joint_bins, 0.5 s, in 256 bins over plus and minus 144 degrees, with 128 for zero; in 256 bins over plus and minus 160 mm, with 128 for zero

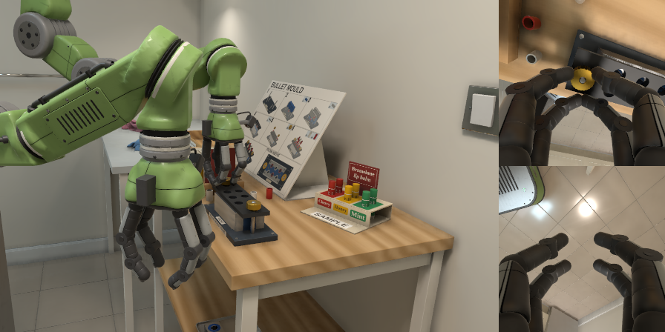R joints 11 19 -5 103 109 161 110, 495 -274 74, 0 0 -100, 98 -21 0, 28, tips 18 -22 147, 18 22 147, -18 22 147, -18 -22 147. L joints -11 -11 57 60 129 135 -82, 495 116 77, 0 0 -100, 73 -68 0, 17, tips 19 17 146, 18 -16 145, -18 -5 145, -18 5 145. Torso joints 826. Base. Camera 649 -741 346, -11 96 -26, 99 12 4

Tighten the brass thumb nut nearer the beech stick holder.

128 128 128 128 128 128 128 58 128 128 128 128 128 128 128 128 128 128 128 128 128 128 129 128 128 128 124 4 128 128 128 128 127 128 128 128 128 128 128 128 128 128 128 128
